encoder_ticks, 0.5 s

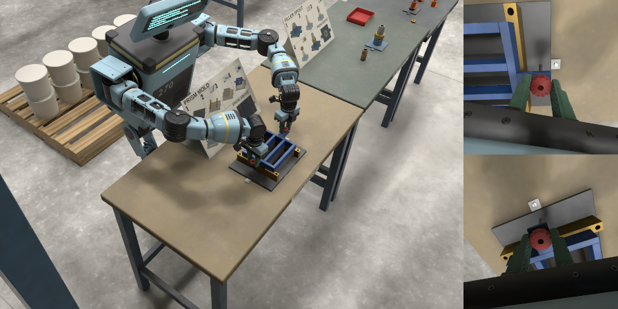R joints 103 8 -101 62 -87 79 153, 566 -41 947, 0 0 -100, -99 16 0, 30. L joints 104 32 -101 76 -88 78 -152, 568 214 947, 0 0 -100, 28 96 0, 30. Torso joints 485. Base. Camera 1205 -1086 2278, -40 56 -73, 81 59 1
3221,2138,904,2752,1064,2952,3790,30,3231,2408,899,2908,1047,2937,316,30,485,0,0,2048

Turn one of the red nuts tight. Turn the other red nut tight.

3221,2141,903,2756,1060,2946,3803,40,3231,2407,899,2909,1046,2937,307,40,485,0,0,2048
